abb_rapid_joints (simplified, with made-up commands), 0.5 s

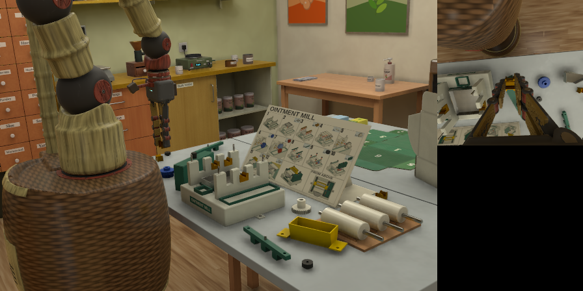R joints -30 -20 37 132 2 31 25, 273 145 885, 0 2 -100, -5 100 2, 19. Torso joints 150. Base. Camera -219 -1152 1254, 44 85 -28, 88 -47 -6
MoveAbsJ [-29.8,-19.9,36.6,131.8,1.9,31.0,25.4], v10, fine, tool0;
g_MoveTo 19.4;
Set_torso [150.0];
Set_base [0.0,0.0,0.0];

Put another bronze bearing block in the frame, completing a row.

MoveAbsJ [-9.7,-16.1,36.6,127.7,-0.1,31.5,4.5], v300, fine, tool0;
g_MoveTo 8.6;
Set_base [0.1,0.0,0.0];
